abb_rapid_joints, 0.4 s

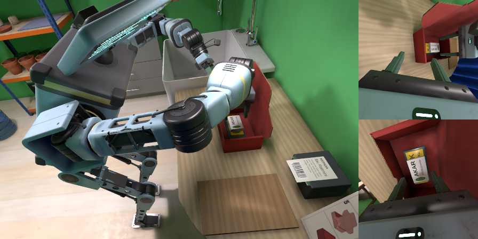R joints 135 15 -103 77 105 -83 -29, 577 -60 890, -1 1 -100, 100 -1 -1, 65. L joints 127 57 -91 121 83 -46 58, 535 133 938, 43 -57 -70, -29 -82 49, 70. Torso joints 329. Base. Camera 415 -632 1460, -7 72 -69, 99 -3 -14
T_ROB_R: MoveAbsJ [135.1,15.3,-103.4,77.4,104.8,-83.0,-29.4], vmax, fine, tool0;
T_ROB_R: g_MoveTo 65.0;
T_ROB_L: MoveAbsJ [126.7,57.0,-91.1,120.7,82.8,-46.1,58.4], vmax, fine, tool0;
T_ROB_L: g_MoveTo 69.6;
Set_torso [328.8];
Set_base [0.0,0.0,0.0];

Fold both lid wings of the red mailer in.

T_ROB_R: MoveAbsJ [138.8,31.0,-101.3,93.9,104.1,-80.0,-32.1], vmax, fine, tool0;
T_ROB_L: MoveAbsJ [126.8,56.9,-91.1,120.7,82.9,-46.3,58.5], vmax, fine, tool0;
Set_base [-0.1,0.0,0.0];
